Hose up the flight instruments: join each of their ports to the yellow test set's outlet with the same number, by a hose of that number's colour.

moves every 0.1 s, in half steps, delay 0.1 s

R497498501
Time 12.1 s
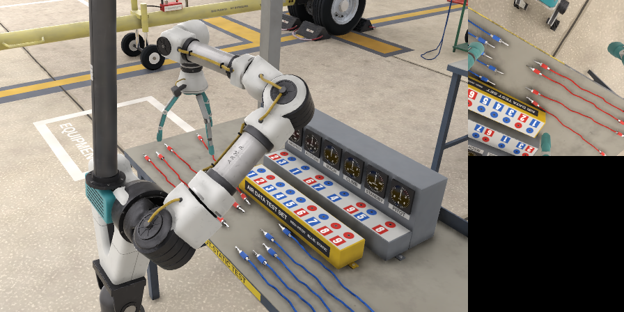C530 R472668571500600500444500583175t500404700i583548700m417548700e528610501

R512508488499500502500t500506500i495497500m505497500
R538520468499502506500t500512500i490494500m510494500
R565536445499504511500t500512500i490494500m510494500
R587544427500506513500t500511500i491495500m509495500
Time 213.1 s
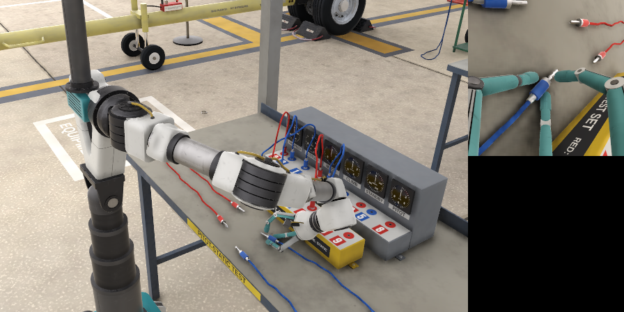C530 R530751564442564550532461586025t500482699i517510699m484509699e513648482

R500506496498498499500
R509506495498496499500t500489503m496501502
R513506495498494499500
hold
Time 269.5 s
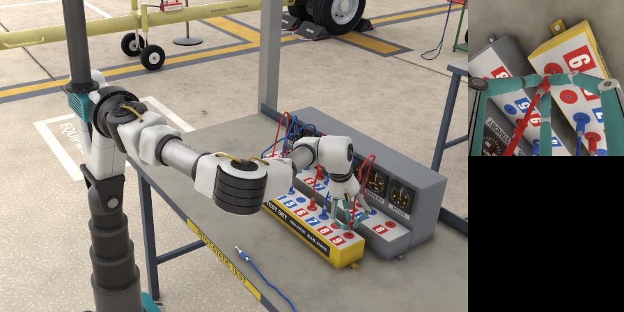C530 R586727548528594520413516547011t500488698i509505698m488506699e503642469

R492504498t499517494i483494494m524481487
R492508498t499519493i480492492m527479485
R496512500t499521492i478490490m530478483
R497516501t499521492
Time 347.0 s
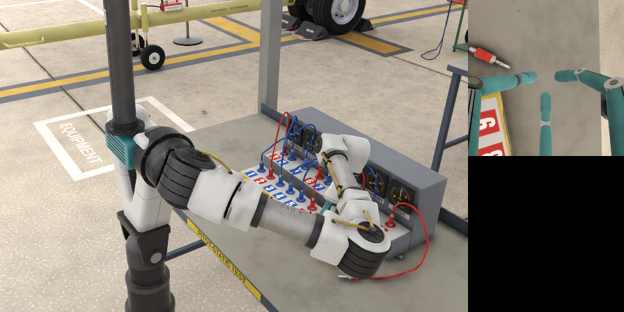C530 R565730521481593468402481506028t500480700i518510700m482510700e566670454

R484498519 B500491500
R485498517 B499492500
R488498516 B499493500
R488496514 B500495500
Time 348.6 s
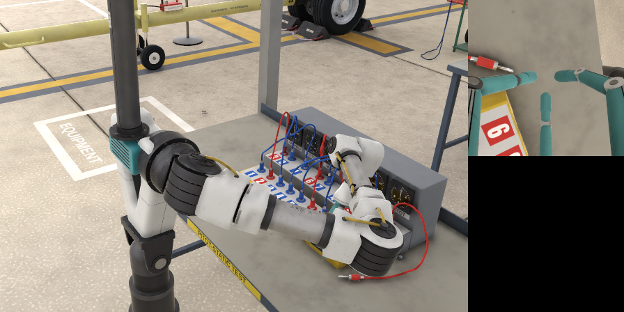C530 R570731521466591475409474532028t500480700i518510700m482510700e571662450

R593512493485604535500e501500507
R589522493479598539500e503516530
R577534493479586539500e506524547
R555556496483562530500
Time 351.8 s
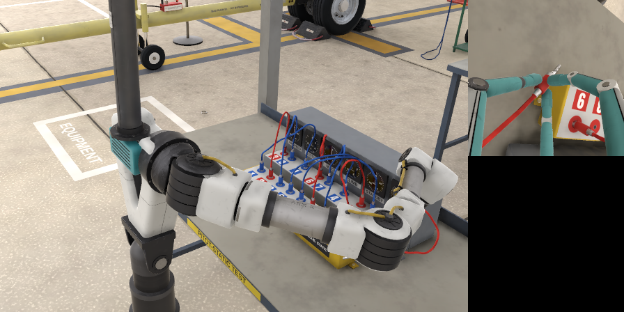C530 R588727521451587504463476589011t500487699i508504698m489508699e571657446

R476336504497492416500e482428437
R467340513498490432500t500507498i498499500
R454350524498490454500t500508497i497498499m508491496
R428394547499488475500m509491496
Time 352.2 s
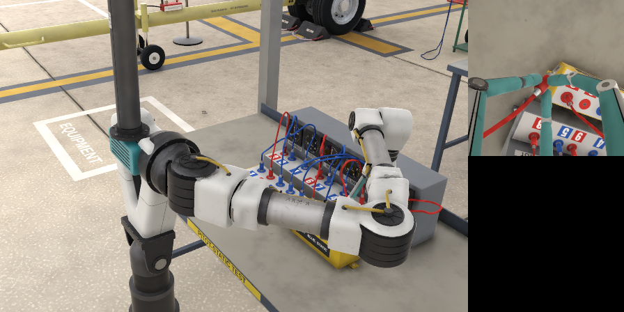C530 R587699523497600500452498588011t500487699i507504698m488508699e568642435

R398448570498490486500
R380500588500490478500t500507498i499499500m508491496e523494571
R377534600501492462500t500505499i501500501m505492497e526502596
R405564607503492448500
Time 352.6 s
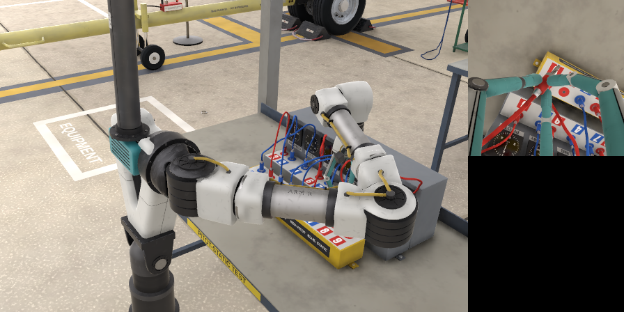C530 R573694533508600500448504585011t500487699i507504698m488507699e570639443

R444588613503494439500t500506498m506493497e523534634
R485604611504496442500t500508498i499499500m508493497e514532634
R513606605505498449500t500507498i499499500e505534621
R535594578505498462500t499508497i499498499m509492496
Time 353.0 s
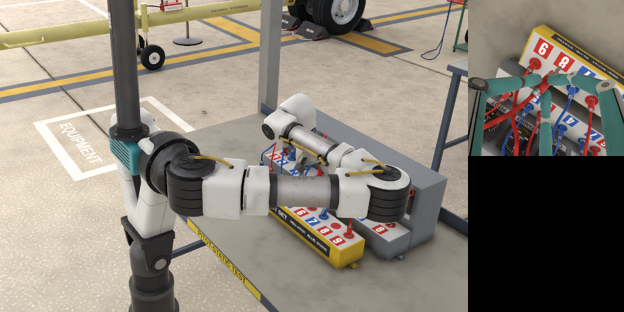C530 R567708552539592501449521584012t500487699i508504699m487507699e575643465

R552578548505498476500i498498499m510491495
R549552522m511491495
R532528507t500506498i493497497m510494496
R513508502501500498500t500505499i495498498m508496498
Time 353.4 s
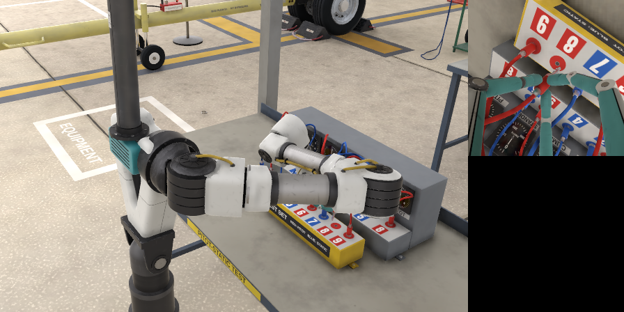C530 R576720560551586503452526584011t500487699i508504698m488507699e575648475

hold
hold
hold
R497510501496500494500
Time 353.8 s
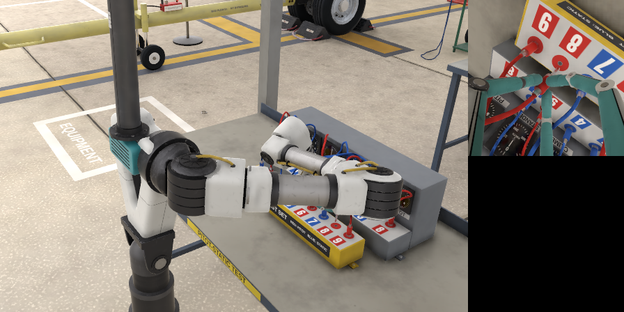C530 R577720560551586503452526584010t500488699i506503698m488508700e575649475

R497520501495500488500
R495520502495500488500
hold
R497502501
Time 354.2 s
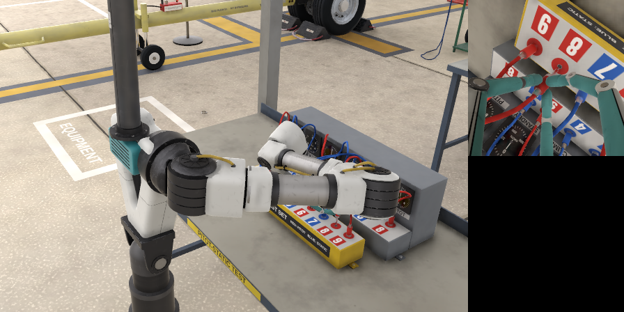C530 R577723560556583501453530583010t500488699i506503698m488508700e574651477

Rt500506499i496498499m509494497
Rt500507498i495497498m510493496
Rt500506498i496498499m509493497
Rm508494497
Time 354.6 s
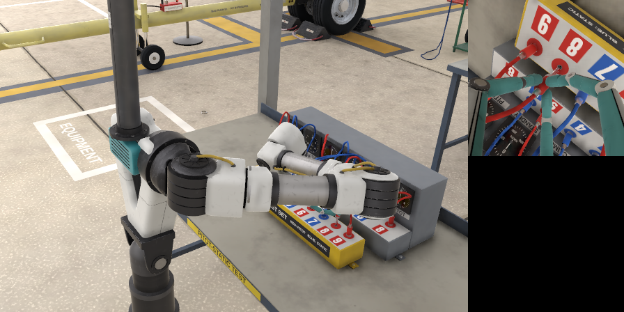C530 R577723560556583501454530583009t500488699i505503698m488508700e574651478

Rt500506498i496498499m509493497
Ri497498499m508494497
R498496499
hold
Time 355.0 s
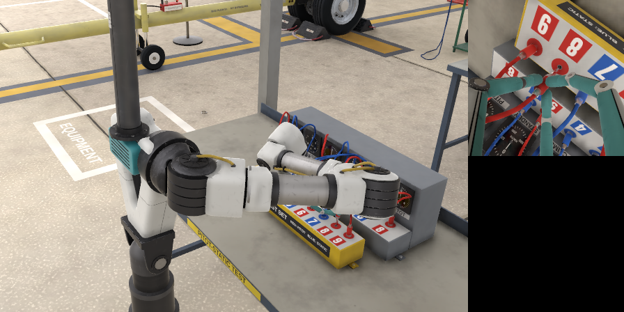C530 R577723560556583501454530583009t500488699i505503698m488508700e574651478

hold
hold
R495498497
R491498496
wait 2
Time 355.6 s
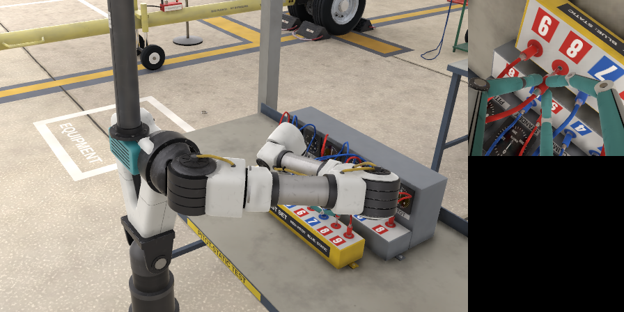C530 R576723560556583501454530583009t500488699i505503698m488508700e574651477

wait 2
R499504502
R501510503
R501516503
R498518504
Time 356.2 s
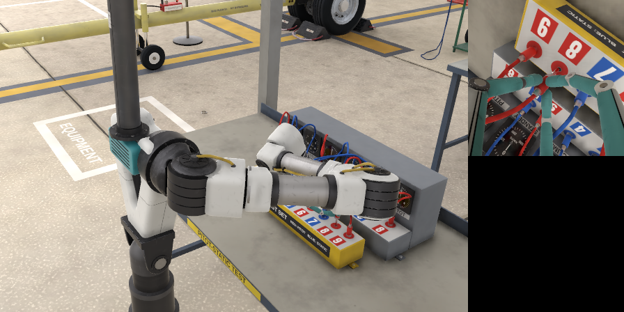C530 R576724559556583501454530583009t500488699i505503698m488508700e574652477

hold
R497506501i496498498m510493496
Rt500507498i495497498m511493496
Rt500508498i494496498m512492496
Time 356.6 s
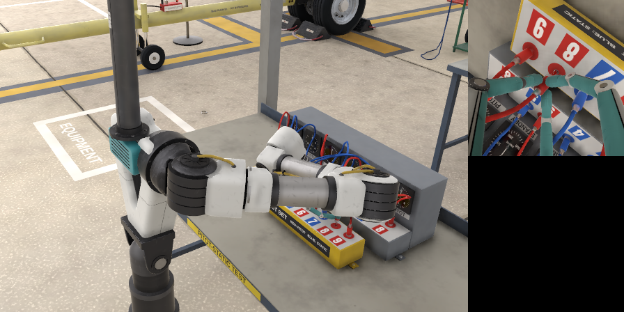C530 R576726560556583501454530583009t500488699i505503698m487508700e574653478

hold
hold
R497490501t500506498i496498499m510494497
R497482501i497498499m509494497
R497476501
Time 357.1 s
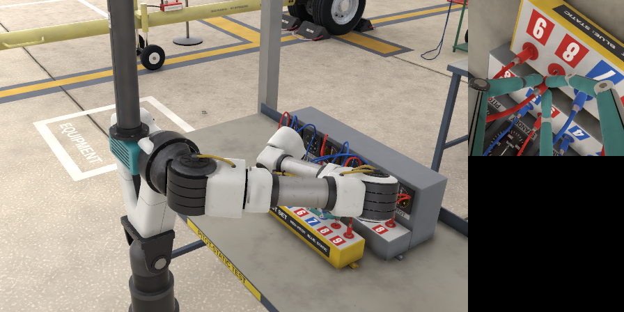C530 R576726560556583501454530583009t500488699i505503698m488508700e574653478

R497474501
R497480501
hold
hold
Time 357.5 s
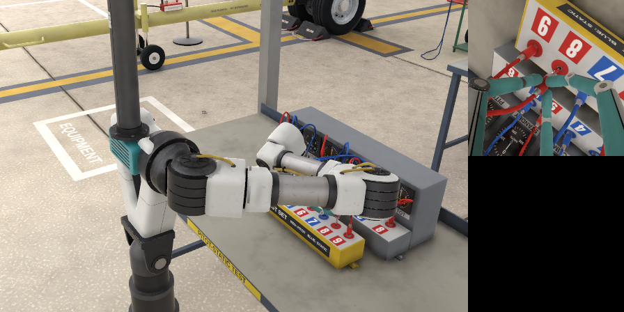C530 R576723560556583501454530583009t500488699i505503698m488508700e574651477

Rt500508498i495497498m511493496
R497496501t500509497i494496497m512492495
Ri493496497
R496498500m512491495
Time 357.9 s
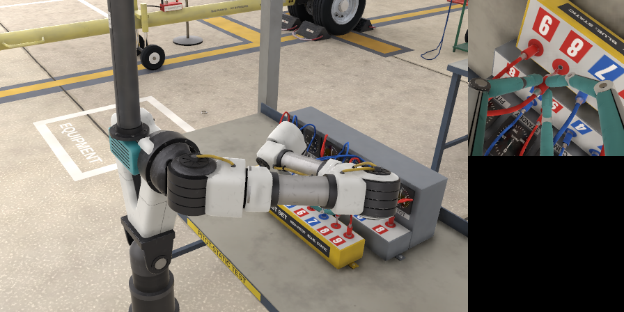C530 R576722560556583501454530583009t500488699i505503698m488509700e574651477

R494500499
R493502496
hold
hold
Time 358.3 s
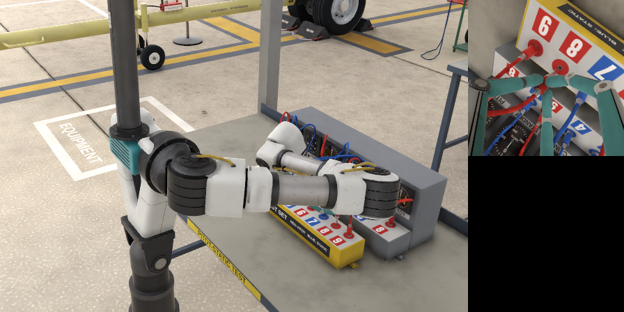C530 R576723560556583501454530583008t500488699i505503698m488509700e574651477

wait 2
R497500501
R499502502
R501506503
R504510504
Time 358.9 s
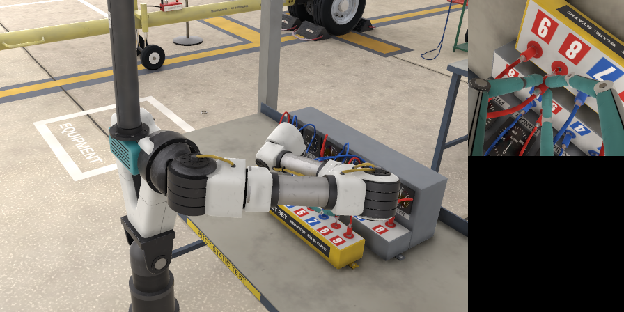C530 R576723559556583501454530583008t500488699i505503698m488509700e574652477

R505510507498498499500
R504510506
R501508503t500506498i497498499m509494497
R497510501t500507498i496497499m510493497
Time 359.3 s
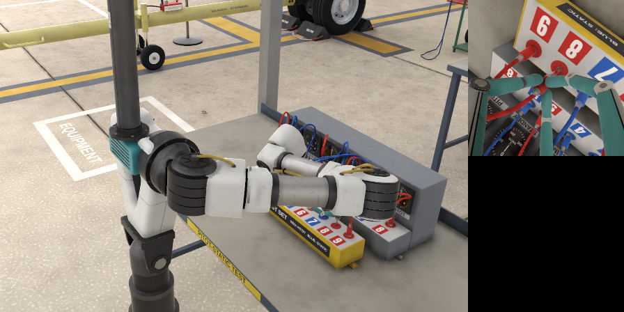C530 R577725560556583501453531583008t500488699i505503698m488508700e574653478

R498508499t500506498i497498499m509494497
R497506501
R497504501t500507498i495497499m510493496
Rt500508497i494497498m511492495
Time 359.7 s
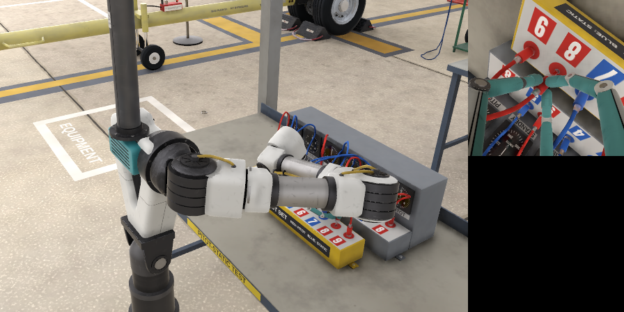C530 R577726560556583501453531583009t500488699i505503698m488508700e574653478

Rt500509497i493496498m513492495
hold
hold
Rt500508497i496497498m511493495
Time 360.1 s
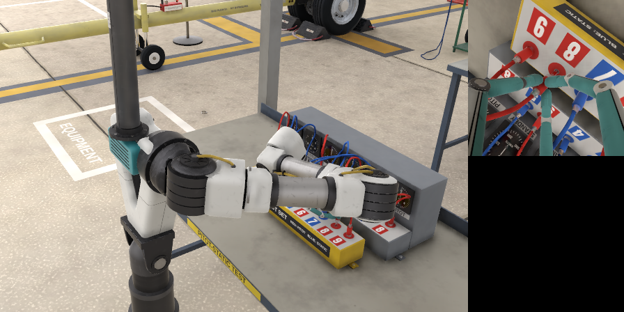C530 R577727560556583501453531583007t500488699i504502698m488508700e574654478

R502498501501500503500t500502499i503501500m503496498
R506496501502502510500t500496501i510505502m497499500e503488481
R511492501502502519500t500494501i512507503m495500501
R514490503503502526500t500494501m494500501
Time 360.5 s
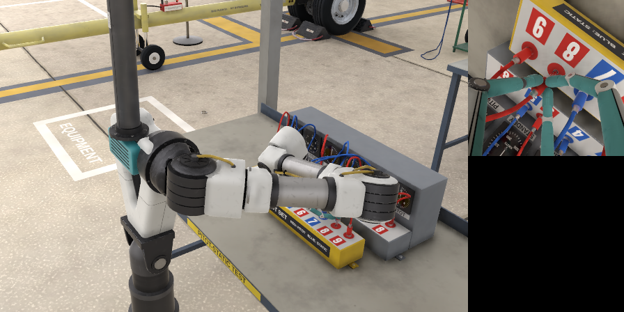C530 R577727560552585501452528583013t500486699i510506699m490509699e574652476

R514490503502500528500t500496501m494499501
R509490504503500521500t500498500m496500500
Rt500501500
hold
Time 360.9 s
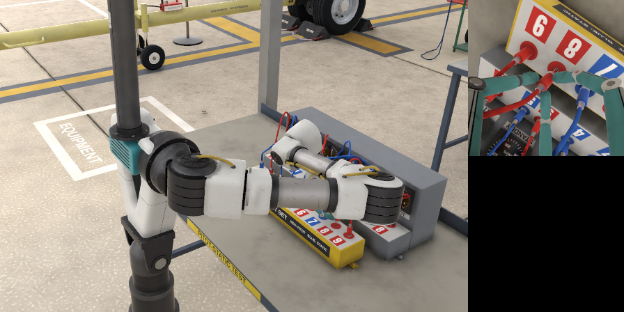C530 R579726560542591502449521584022t500482700i514509700m485508700e575651472

hold
hold
Rm501500500
hold
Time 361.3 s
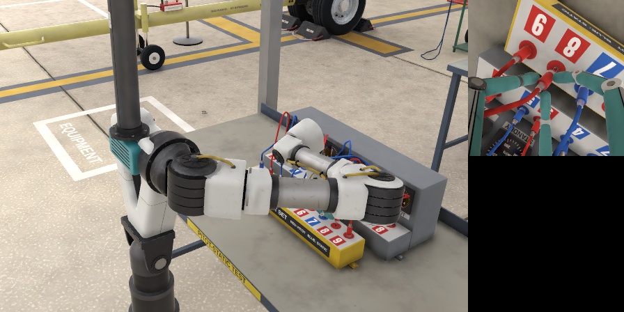C530 R579726561541591503449520584021t500483700i514509700m484508700e575650472

R499498497t500506500i495497500m505498500
R502498496
R503498495t500501500i500499500m505498500
Rt500499499m505498500
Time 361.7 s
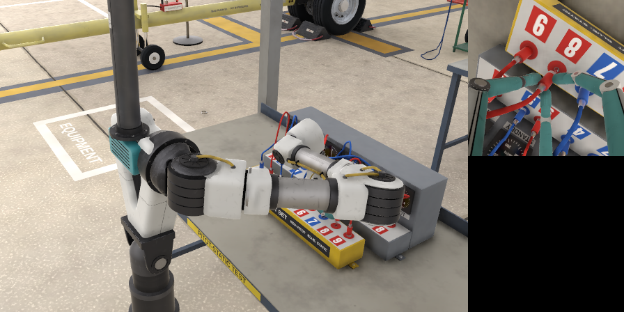C530 R579726560541591503449520584016t500486701i512510701m489506700e575650471

Rt500506498i494494498m504498499
Rt500511497i488491496m507496497
Rt500511497i487490495m508495496
Rt500511497i487489495m509495496
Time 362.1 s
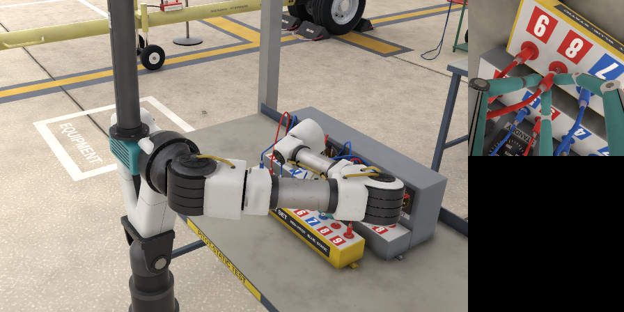C530 R579726560541591503449520584012t500488700i512511700m492505699e575650471

R498498504t500511496i486488494m510494495
R496498504
R495498506
hold
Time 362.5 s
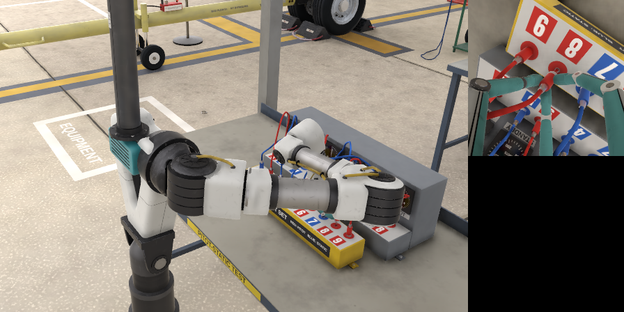C530 R579726560540591503449520584011t500489699i512511700m492505699e575650471

Rt500509497i488489495m507496497
Rt500507498i490491496m505497498
hold
hold
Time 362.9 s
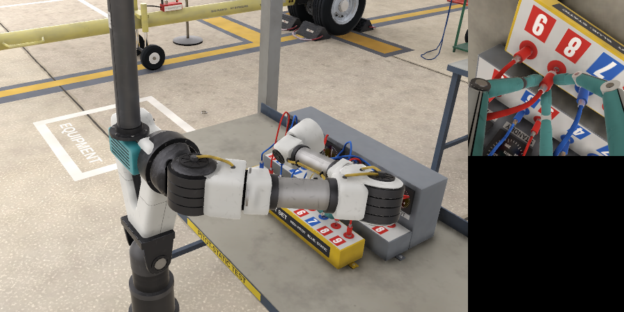C530 R579726560541591503449520584012t500489699i512511700m492505699e575651471

R498500504t500509497i488489495m508495497
R499504506t500515495i481485492m514492494
R499508506t500517494i478484490m518490492
R500514504t500518493i476483489m519489491
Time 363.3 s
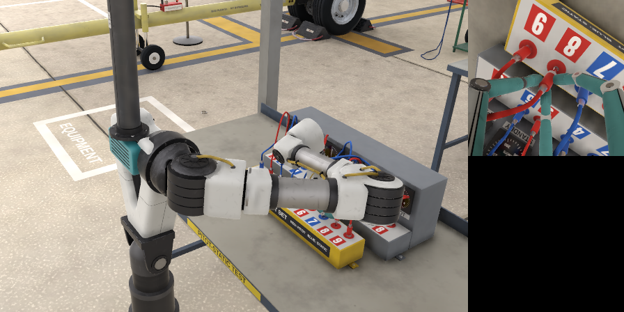C530 R579726561541591503449520584011t500489699i512510700m492504699e575651472

R501518503t500521492i473482487m522488489
R502522501t500523491i471480486m524487488
R502522501t500524490i470479485m526486486
R502522501
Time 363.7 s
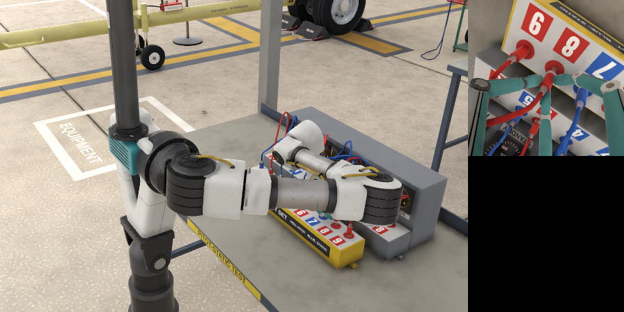C530 R579728561540591503449520584010t500489699i511511699m492503698e574652472

hold
hold
hold
R504506500498500508500t500521492i473480488m523489489
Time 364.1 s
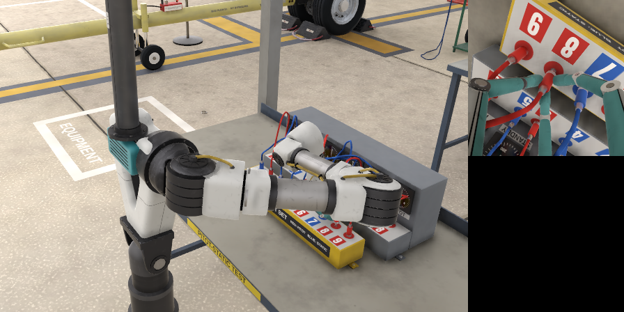C530 R579729561540591503449520584010t500489699i511511699m492503698e574652472

R504498500496500516500t500510496i485487494m511496495
R507486499497500525500t500497500i500495499m497504500
R504474497497500528500t500493501i505498500m492506501
R502462496499500529500t500492501i506499500m491507502
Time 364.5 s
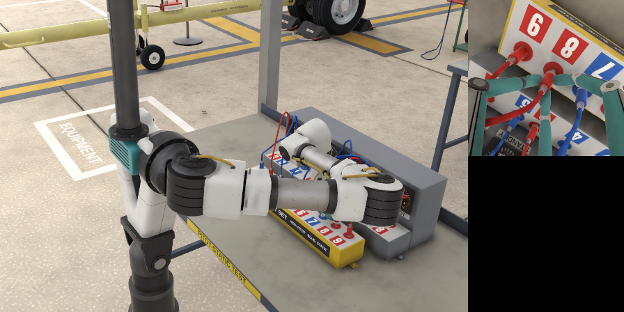C530 R579728561529596501447515583015t500486699i513510700m490506698e575651470

R499456497498500526500i504499500
R498468499499500520500t500499500i501500500m498501501
hold
Ri499500500
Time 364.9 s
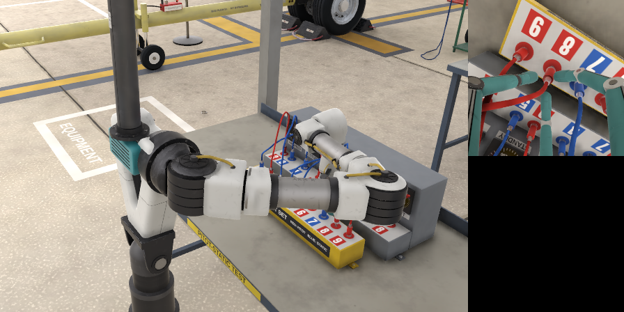C530 R579723561518598501446509583025t500481700i517509700m483510700e575648469

hold
R497496501
hold
Rt500505500i496498500m505497500
hold
Rt500505500i496498500m505497500
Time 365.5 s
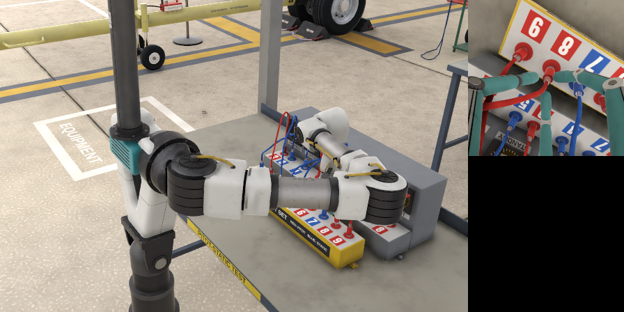C530 R579723561517599501446508583022t500483699i515509700m485509700e575648469

Rt500505500i496498500m505497500
Rt500505500i496498500m505497500
Rt500505500i496497500m505497500
Rt500505500i499500500m506497500
